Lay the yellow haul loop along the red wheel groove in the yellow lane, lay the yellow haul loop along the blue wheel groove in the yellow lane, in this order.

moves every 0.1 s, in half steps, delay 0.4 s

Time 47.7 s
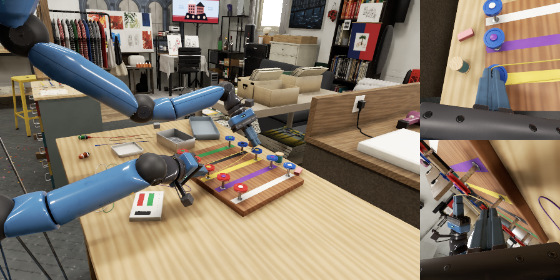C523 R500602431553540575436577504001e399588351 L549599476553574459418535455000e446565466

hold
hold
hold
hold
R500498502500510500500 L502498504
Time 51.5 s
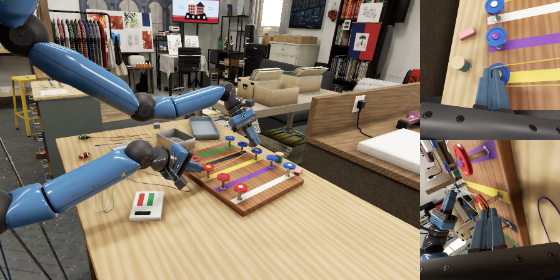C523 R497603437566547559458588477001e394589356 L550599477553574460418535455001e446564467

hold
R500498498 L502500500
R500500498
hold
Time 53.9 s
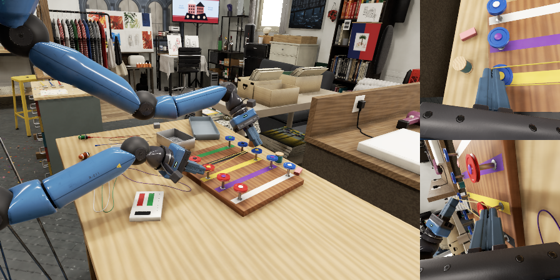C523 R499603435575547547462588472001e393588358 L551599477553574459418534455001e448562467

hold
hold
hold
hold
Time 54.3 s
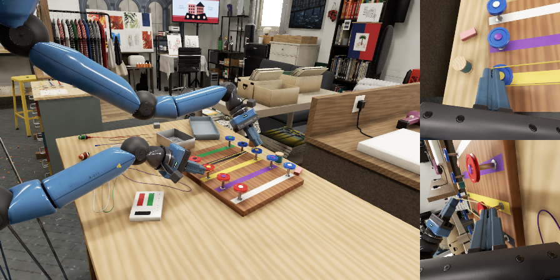C523 R499603435575547547462588472001e393588358 L551599477553574459418534455001e448562467

hold
hold
hold
hold
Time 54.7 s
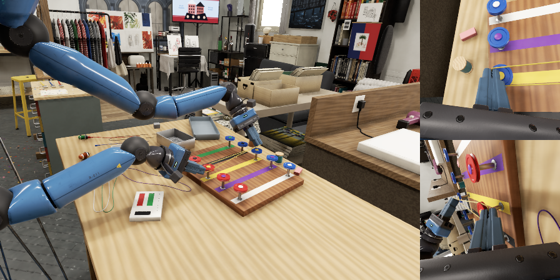C523 R499603435575547547462588472001e393588358 L551599477553574459418534455001e448562467

hold
hold
hold
hold
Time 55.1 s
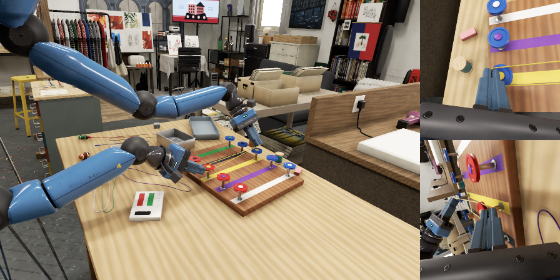C523 R499603435575547547462588472001e393588358 L551599477553574459418534455001e448562467

hold
hold
hold
hold
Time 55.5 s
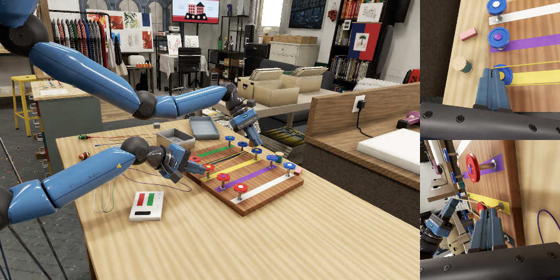C523 R499603435575547547462588472001e393588358 L551599477553574459418534455001e448562467

hold
hold
hold
hold
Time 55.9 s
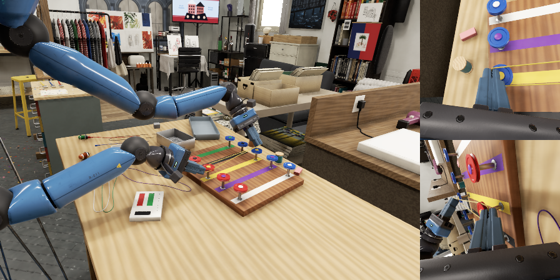C523 R499603435575547547462588472001e393588358 L551599477553574459418534455001e448562467

hold
hold
hold
hold
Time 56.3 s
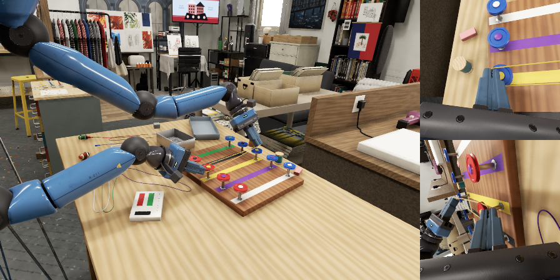C523 R499603435575547547462588472001e393588358 L551599477553574459418535455001e448562467

hold
hold
hold
hold
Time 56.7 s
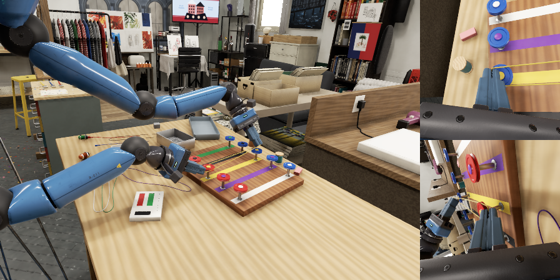C523 R499603435575547547462588472001e393588358 L551599477553574459418534455001e448562467

hold
hold
hold
hold
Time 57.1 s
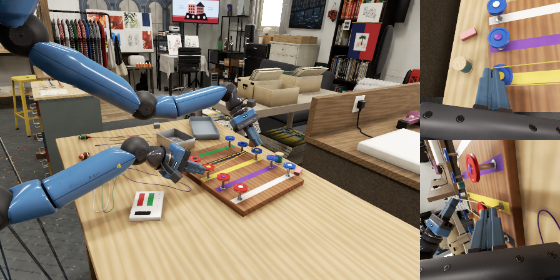C523 R499603435575547547462588472001e393588358 L551599477553574459418534455001e448562467

hold
hold
hold
hold
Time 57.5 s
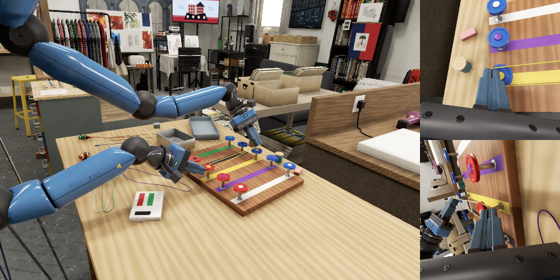C523 R499603435575547547462588472001e393588358 L551599477553574459418534455001e448562467

hold
hold
hold
hold
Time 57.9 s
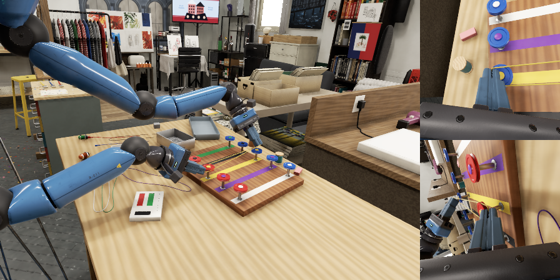C523 R499603435575547547462588472001e393588358 L551599477553574459418534455001e448562467

hold
R500498500
hold
hold
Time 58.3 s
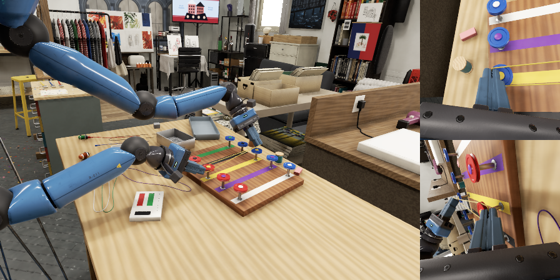C523 R499603435575547547462588472001e393588358 L551599477553574459418534455000e448562467

hold
hold
hold
R498498498
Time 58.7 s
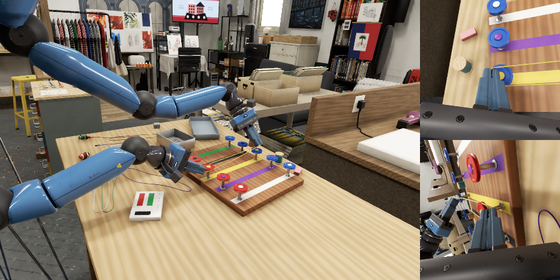C523 R499603435575547547462588472001e393588358 L551599477553574459418535455000e448562467

hold
hold
hold
hold
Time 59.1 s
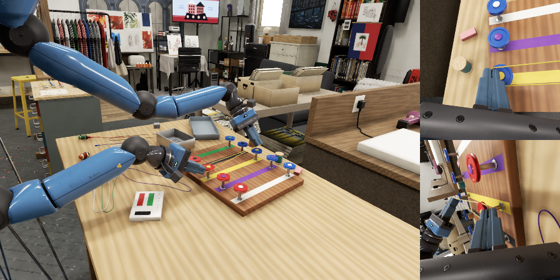C523 R499603435575547547462588472001e393588358 L551599477553574459418535455000e448562467

R498498500500502500513 L510498508
L516498514
L512498512
hold
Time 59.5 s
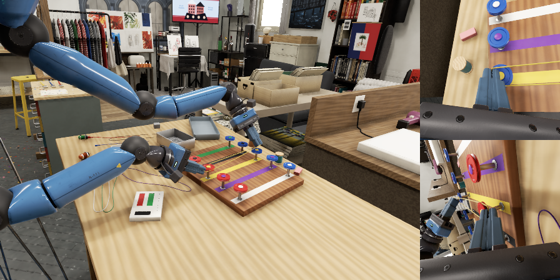C523 R499603435575547547462588472001e393588358 L551599477553574459418534455000e448562467

hold
L502496500
R500500500
hold
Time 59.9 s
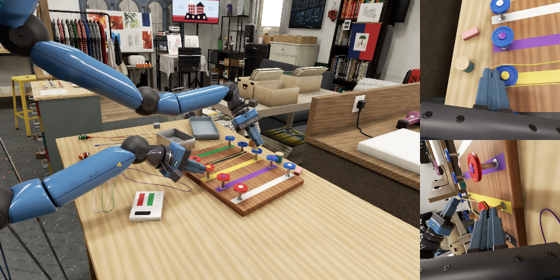C523 R499603435575547547462588473014e393588358 L553599479553574459418534455001e450559468

hold
hold
hold
R490496492 L494502506
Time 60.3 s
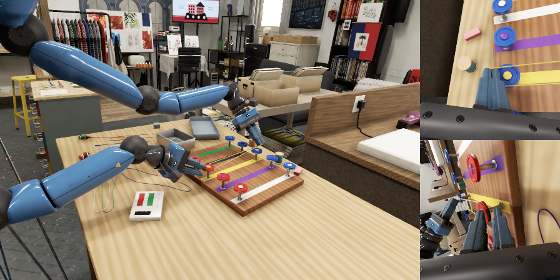C523 R499603435575547547462588473014e393588358 L553599479553574459418534455001e450558468

R482494486 L488506512
R480492486 L490508512502500500500
R480488490 L496508506504502500500
R482484492 L502506500504504502500
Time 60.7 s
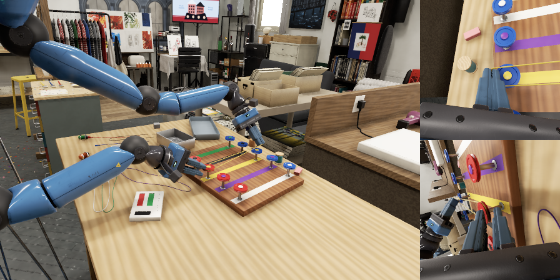C523 R499603435575547547462588473014e392589358 L553599479553574459418535455001e449559469

R484482494 L506502496506504502500
R484482496 L506498494506504500500
R484482496 L506498492506506500500
R490490498 L506500494510508502500
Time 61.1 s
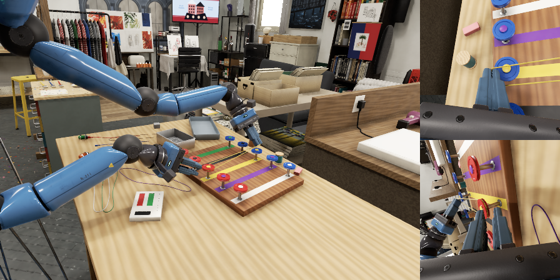C523 R494601432575547547462588472014e389591355 L551601481553575460417535456001e449559469

L506500494514512502500
L506500492516514502500
L506500492516516502500
L506500490518520502500
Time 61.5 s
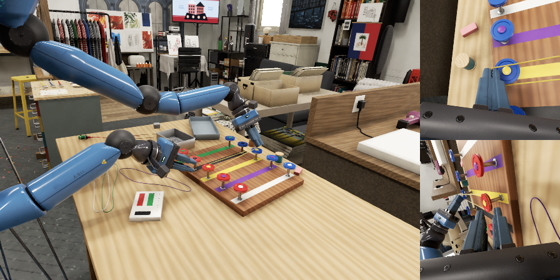C523 R491597431575547547462588473014e388592355 L553601479550578462415536463001e451557468

L506498490518522502500
L504500494512514500500
hold
L500500500
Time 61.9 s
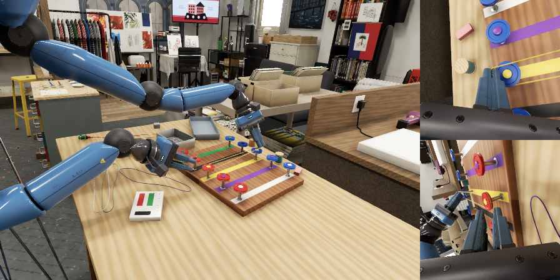C523 R491597431575547547462588472014e388592355 L554601478545583466411539477001e455552466

hold
hold
hold
L502500494508508500500
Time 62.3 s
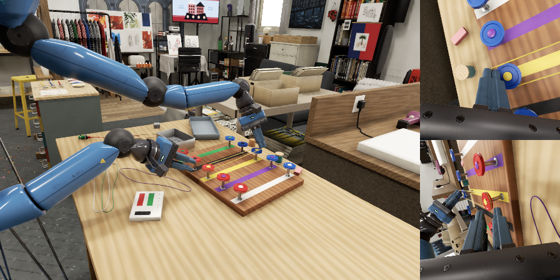C523 R491597431575547547462588473014e388592355 L555601477542585468409540487001e456551466

L504502488516516500500
L506502486518518498500
L504504486518518498500
L504504486518518498500
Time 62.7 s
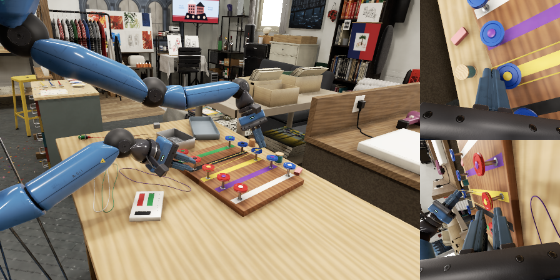C523 R491597431575547547462588472014e388592355 L554601477542585469409540488001e456550465

L502506486518518498500
L502506486518518500500
L502508484520520504500
L498506486520524504500
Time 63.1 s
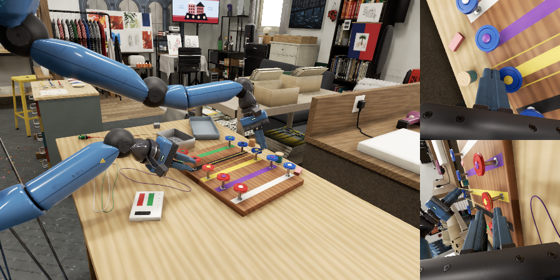C523 R491597431575547547462588472014e388592355 L555601474539589475409541507001e458550462

R500498500 L494504486518526504500
L490502486516528504500
L488500484512528506500
L488502482510526508500
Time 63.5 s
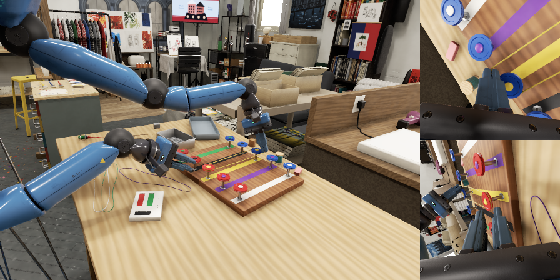C523 R491597431575547547462588472014e388592355 L556602471534592483411538527001e459550458

L486502484510522510500
L484500484508514512500
L480498486506506514500
L478498488504502512500
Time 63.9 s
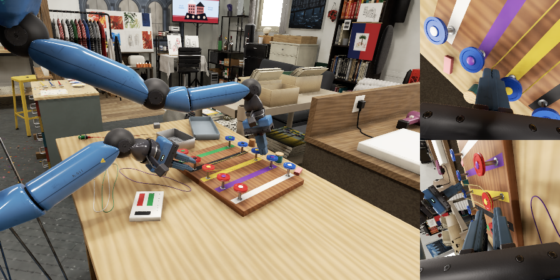C523 R491597431575547547462588472014e388592355 L554603467527595486418531549001e460549455

L476500492502498512500
L478504496502496510500
L480504500504494506512
L488502500
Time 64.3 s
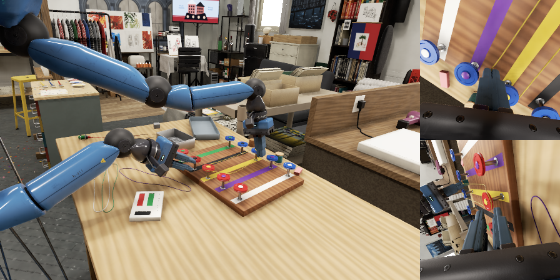C523 R491597431575547547462588472014e388592355 L550603464517598490421520558001e461548453

hold
hold
hold
hold
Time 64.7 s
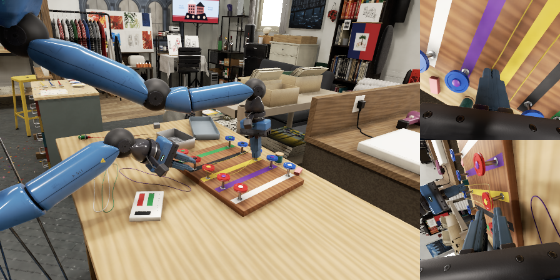C523 R491597431575547547462588472014e388592355 L545604463512599493418514555008e460551452

L498500500
hold
hold
L500498500
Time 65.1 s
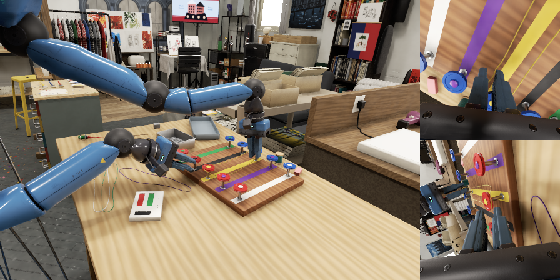C523 R491597431575547547462588472014e388592355 L545604463512599492418514555013e460551452

hold
hold
hold
hold
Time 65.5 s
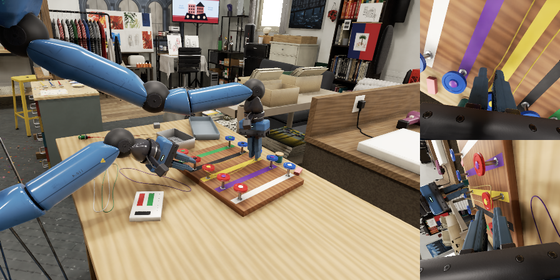C523 R491597431575547547462588472014e388592355 L545604463512599492418514555013e460551452

hold
hold
hold
hold
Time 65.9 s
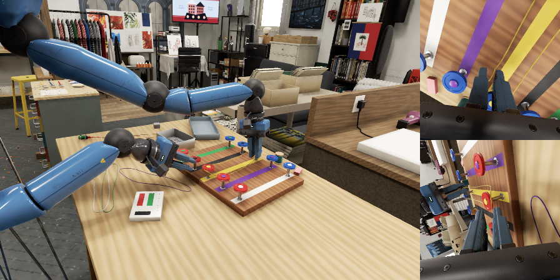C523 R491597431575547547462588472014e388592355 L545604463512599492418514555013e460551452

hold
hold
hold
hold
